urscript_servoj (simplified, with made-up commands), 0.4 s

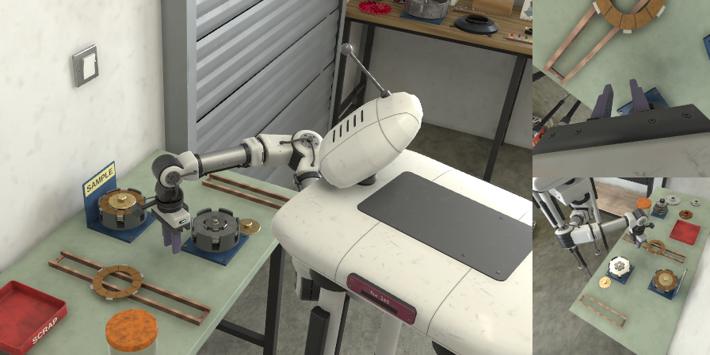R joints 50 110 -81 116 -67 89 -12, 644 84 104, -3 0 -100, 98 -18 -3, 30. Torso joints 595. Base. Camera -379 978 1202, 53 -65 -55, -75 -66 6
servoj([0.8749, 1.9211, -1.4171, 2.0291, -1.1625, 1.5620, -0.2168])
rq_move(186)
set_torso([0.595])
set_base([0.000, 0.000, 0.0000])

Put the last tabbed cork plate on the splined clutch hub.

servoj([0.5985, 1.9194, -1.5158, 1.9213, -1.2182, 1.5109, -0.1238])
